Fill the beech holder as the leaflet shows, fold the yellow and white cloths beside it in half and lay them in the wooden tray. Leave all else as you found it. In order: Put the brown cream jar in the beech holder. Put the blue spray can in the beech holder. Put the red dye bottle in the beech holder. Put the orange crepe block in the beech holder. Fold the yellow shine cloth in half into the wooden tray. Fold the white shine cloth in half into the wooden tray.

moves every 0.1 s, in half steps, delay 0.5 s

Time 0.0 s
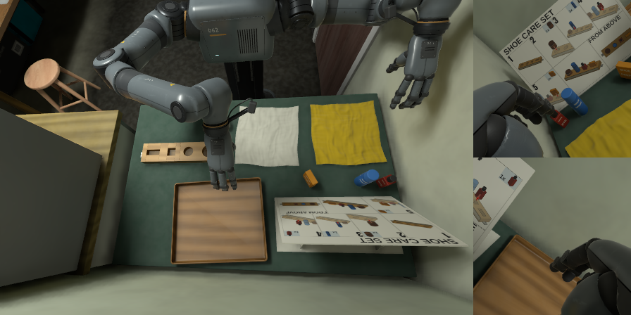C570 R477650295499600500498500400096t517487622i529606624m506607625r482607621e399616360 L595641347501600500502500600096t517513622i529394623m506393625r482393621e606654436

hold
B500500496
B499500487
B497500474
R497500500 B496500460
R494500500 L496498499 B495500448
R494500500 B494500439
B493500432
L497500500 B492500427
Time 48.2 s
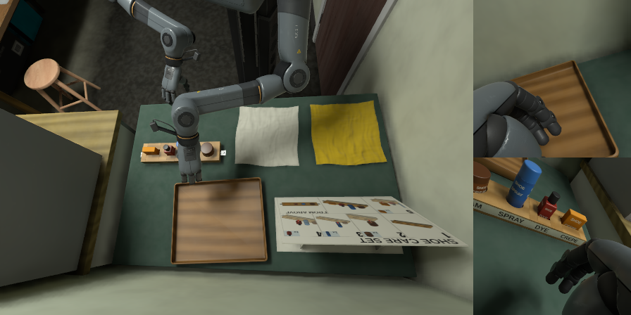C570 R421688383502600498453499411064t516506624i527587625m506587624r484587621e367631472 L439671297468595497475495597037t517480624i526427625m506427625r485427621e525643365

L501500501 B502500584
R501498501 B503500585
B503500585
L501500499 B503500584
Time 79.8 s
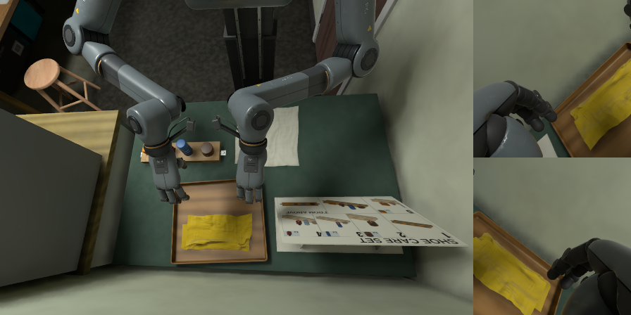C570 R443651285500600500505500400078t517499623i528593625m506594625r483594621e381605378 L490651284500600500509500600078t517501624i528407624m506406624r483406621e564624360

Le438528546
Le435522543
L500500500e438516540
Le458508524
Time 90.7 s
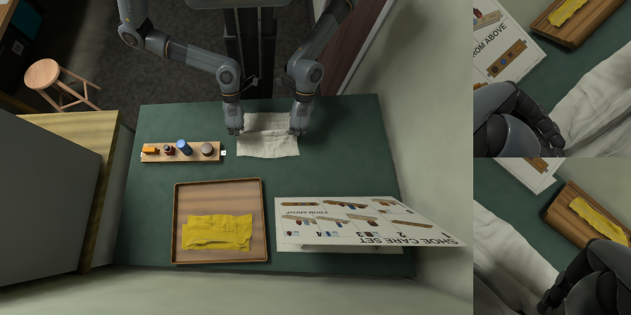C570 R481693346501600500502500400000t514539623i523546623m506550624r487551621e400627409 L531693342500600500513500599000t518459621i524446623m506452625r487452621e581613435

R500508497t501488499i502516498m500514499r499509499 L499508499t499517501r499486499
R500508497i501507498m500508500r499508499 L500508500t500507500m500492500
R500508497 L500506500m500497500
R500506497 L500506500
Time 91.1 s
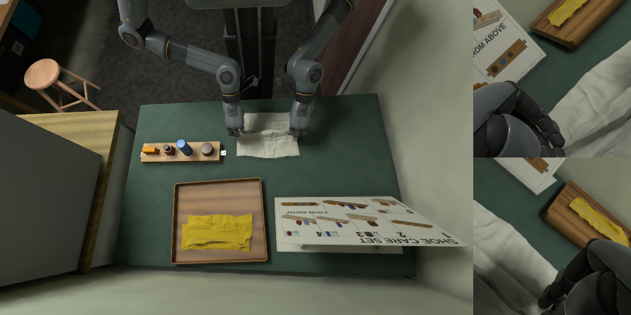C570 R481693346501600500502500400008t515532624i524557627m506557625r486558621e400627409 L531694342500600500513500599002t518462622i525441624m506446625r487443622e581613435

R501508499t501500501m500501500r500501500 L500508500
R500514500 L500514500
R500518500 L500518500
R499520501 L499520501
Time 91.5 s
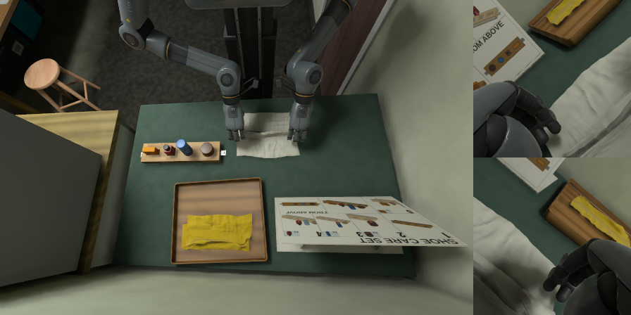C570 R481695345501600500502500400042t516517623i526576625m506575625r485574621e400627409 L531695342500600500513500599042t517482624i526424625m506425625r485424621e580613435

R501520501 L500520500497500500500
R500520500497500500500 L500520500
R500512500 L500512500
R499504501500500500500t500502500i500498500m500499500r500499500 L500504500t500498500i500503500m500502500r500501500
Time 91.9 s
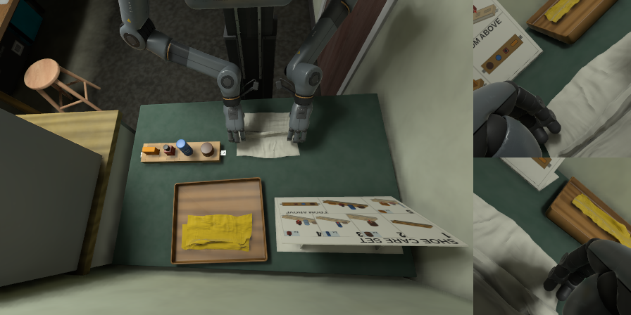C570 R481698345501600500502500400043t517517624i526576625m506576625r485576621e401627409 L531698342500600500513500599042t517483624i526424625m506424625r485424621e580614435

R500502500t500506500i499494500m500495500r500495500 L501504501t500494500i499507500m500505500r500505500
R501502499i499494500 L503504500
Rt500506500i499493500m500495500r500495500 Lt500494500i499508500m500506500r500505500
R499502499t500507500i499493500m500494500r500495500 L501504501t500494499i499509499m500506499r500505500
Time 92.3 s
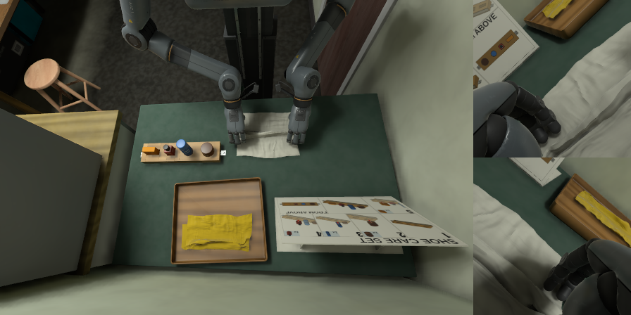C570 R481702345501600499502499400043t517517624i526576625m506576625r485576621e402628409 L531702342500600499513501599043t517483624i526424625m506424625r485424621e577615435

Rt500502500i499493500m500494500r500495500 Lt500494500i499509499m500506500r500505500
Rt500502499i499493499m500494499r500495500 Lt500495500i499509499m500505500r500505500
Ri499493500m500494500r500495500 Lt500495500i499508499m500505500r500505500
Ri499494500m500495500r500495500 Lt500494500i499507500m500506500r500505500
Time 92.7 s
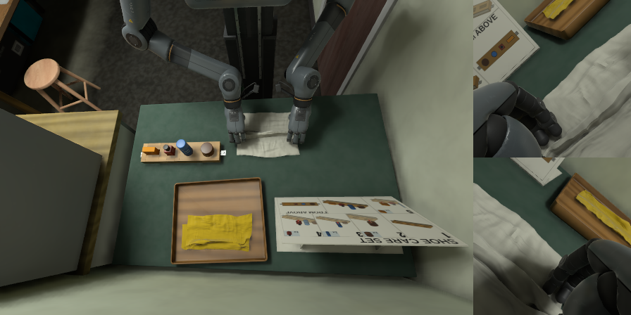C570 R481702345501600500502500400036t516519624i526571625m506572625r485572621e402628409 L531702342500600498513502599036t517481624i526428626m506428625r485428621e577616435

Ri499494500m500495500r500495500 Lt500494500i499505500m500505500r500505500
Ri499493499m500494500r500495500 Lt500493500i499506500m500506500r500506500
Ri499493499m500495500r500495500 L501504499t500497499i499506499m500506499r500506500
Ri499493499m500494500r500495500 Li499506500m500506500r501506500
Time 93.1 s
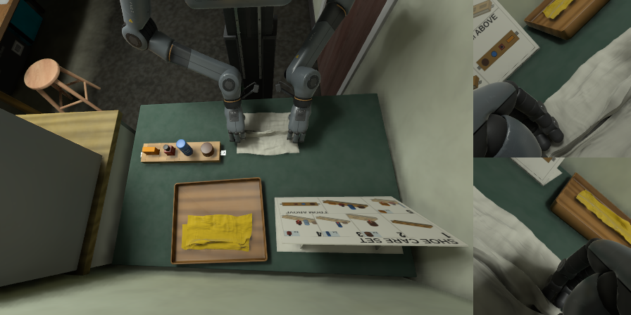C570 R481702345501600500502500400027t517519624i525562625m506565624r486566621e402628409 L531702342500600499513501599023t517476624i525438625m506435625r486435621e577616435

R500500500i500495499m500494499r500495500 Li499505500m500505500r501506500
Ri500496499m500494499r500495500 L501502499i500505499m500505500r501506500
R500500500m500494500r500495500 Lm500506500r501506500
Rm500495500r500495500 L501502501m500506500
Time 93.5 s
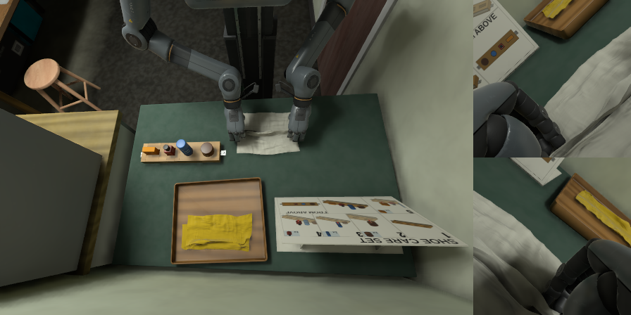C570 R481702345501600499502499400019t516521624i524554625m506559625r486559621e402628409 L531702342500600499513501599015t516474625i524445625m506441625r486441621e577615435

Rt500506500i500501501m500500499r500495500 Lt501493499i500502499m500502499
Rt501514498i500497499m500499498 Lt501485497i499506498m500503498
Rt502520496i499493497m500497498 Lt502480494i499509496m500504497
Rt502519495i499490496m500495498 Lt502480494i499510496m500505497
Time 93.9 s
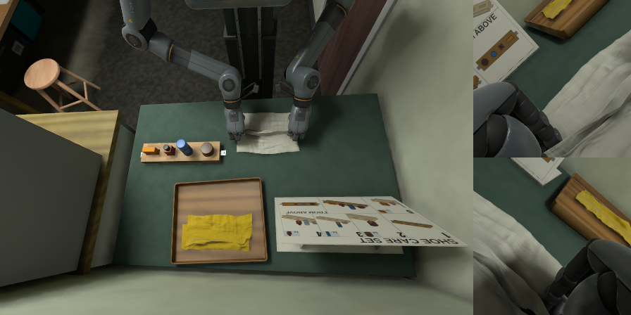C570 R481702345501600499502499400012t517521623i524548624m506552624r487553621e402628409 L531702342500600499513501599007t516473624i524451624m506447625r487449622e577616435

Rt502517495
Ri499490495m500494498
R500500500t502518494i499490495 Lt502481494m500506498
Rm500493498
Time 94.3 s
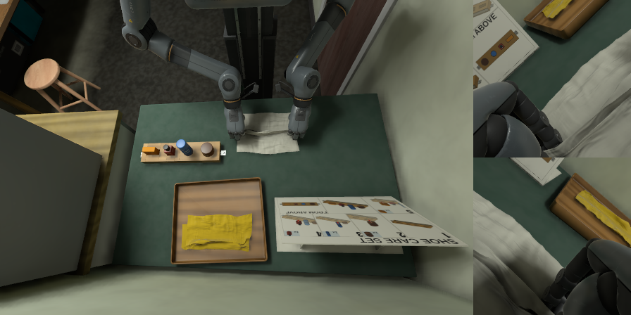C570 R481702345501600499502499400003t517529623i524548624m506550623r487548621e402628409 L531702342500600499513501599001t517468623i524452624m506450625r487452621e577615435

Rt502518495
Lt502480493
hold
hold
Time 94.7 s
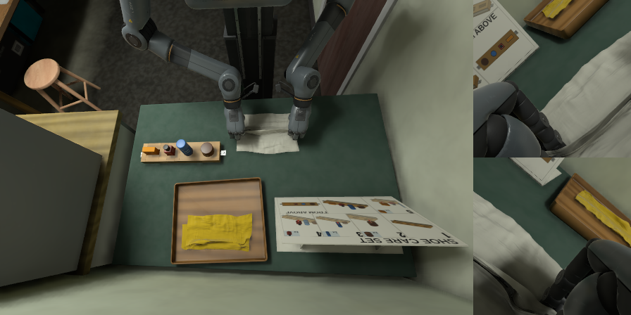C570 R481702345501600499502499400001t517530623i523547624m506549624r487547621e402628409 L531702342500600499513501599000t517468623i524452624m506451624r487452621e577615435

R500488500t502519494 L500488500
R500474500 L501474499i499511495
R500454500e487494496 L501454499t502480494
R499436499 L503436500501500501500
R499420499501500501500 L503422500
R499414499 L501414496503500500500e535474497
R497414486 L501414484e532484486
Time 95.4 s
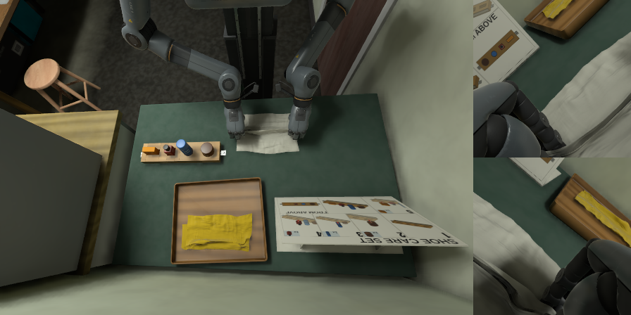C570 R481701345501600499502499400001t517531623i524548624m506549625r487547621e402628409 L531701342500600499513501599000t517468623i524452624m506451625r487452621e577615435

R495422468 L498422470501498499500e523500475
R491438442501498501500 L490438447
R483452424501496501500e495494449 L482452428500496500500
R473458417500496500500e487488447 L473458426500496500500
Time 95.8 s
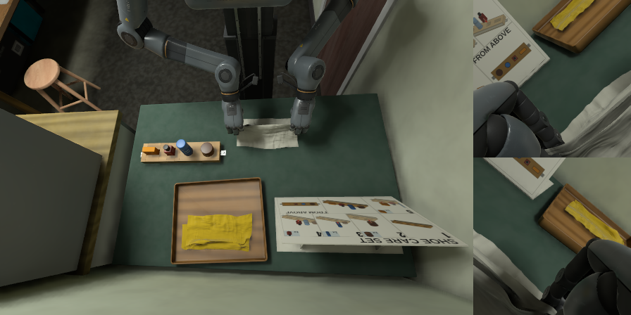C570 R480688345501600500502500400001t517531623i524548624m506549625r487547621e399626409 L532688342499600499513501599000t517467624i524451624m506451625r487452621e583611437

R465458421500496500500 L465458429500496500500
R454464429500496500500 L454464435500496500500
R445472435500496500500 L444474442500496500500
R434484439497496500500 L433486448500496500500
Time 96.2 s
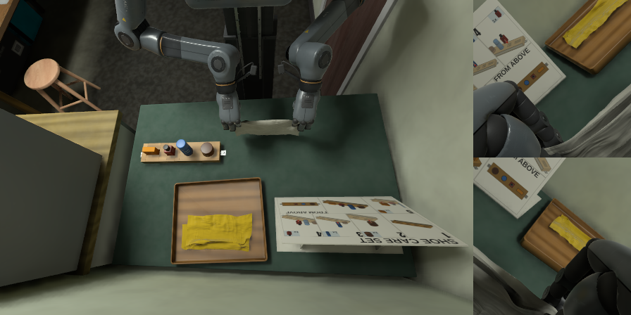C570 R479671339500600500502500400001t517531623i524548624m506549625r487547621e398626405 L531671336500600500512500599000t517467624i524451624m506451625r487452621e588611431

R424494443497496500500 L425494452500496500500
R420500450500496500500e453460497 L421498456
R419500455e455458499 L418498462499498499500
R417498460500498500500 L415500467499496501500
